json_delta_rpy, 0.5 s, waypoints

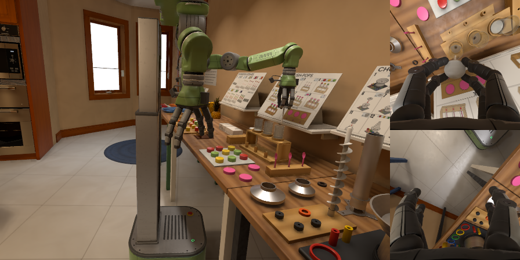R 67 -603 238, 0 0 -100, 71 70 0, 126, tips 18 -74 147, 18 74 147, -18 74 147, -18 -74 147. L 563 -163 287, 0 0 -100, 20 98 0, 23, tips 19 19 146, 18 -20 146, -18 -21 146, -18 21 146. Base. Camera 18 -1222 415, 9 97 -24, 100 -8 5

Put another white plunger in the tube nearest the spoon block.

{"right": {"position": {"x": 0.1, "y": -0.3, "z": -0.2}, "index": {"index_x": 0.0, "index_y": -0.1, "index_z": 0.0}, "middle": {"middle_x": 0.0, "middle_y": -0.1, "middle_z": 0.0}}, "left": {"position": {"x": -5.5, "y": 4.3, "z": -53.1}, "rotation": {"roll": -0.6, "pitch": -0.1, "yaw": 0.0}, "grip": 0.07, "thumb": {"thumb_x": -0.3, "thumb_y": -6.1, "thumb_z": -1.8}, "index": {"index_x": 1.0, "index_y": 9.0, "index_z": -3.0}, "middle": {"middle_x": 1.0, "middle_y": 9.9, "middle_z": -3.1}, "ring": {"ring_x": 1.0, "ring_y": -9.0, "ring_z": -3.0}}, "base": {"forward": -0.1, "left": -0.1, "turn_left": 0.0}}
